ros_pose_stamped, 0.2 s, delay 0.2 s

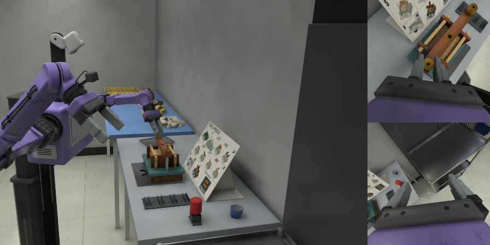R 471 -559 1246, 74 -5 -67, -10 -99 -4, 94. L 444 309 974, 47 -37 -80, -62 -78 0, 26. Base. Camera 759 -1408 1526, -10 96 -27, 99 11 3
right_pose: {position: {x: 0.4707, y: -0.5586, z: 1.2455}, orientation: {x: 0.911, y: -0.054, z: 0.408, w: 0.002}}
right_gripper: {position: 0.0940}
left_pose: {position: {x: 0.4440, y: 0.3091, z: 0.9741}, orientation: {x: 0.896, y: -0.313, z: 0.298, w: 0.104}}
left_gripper: {position: 0.0258}
base: {forward: 0.0000, left: 0.0000, turn_left: 0.000}

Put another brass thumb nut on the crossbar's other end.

right_pose: {position: {x: 0.4706, y: -0.5585, z: 1.2456}, orientation: {x: 0.911, y: -0.054, z: 0.408, w: 0.002}}
left_pose: {position: {x: 0.4442, y: 0.3088, z: 0.9629}, orientation: {x: 0.896, y: -0.313, z: 0.298, w: 0.104}}
left_gripper: {position: 0.0147}
base: {forward: -0.0002, left: 0.0000, turn_left: 0.000}
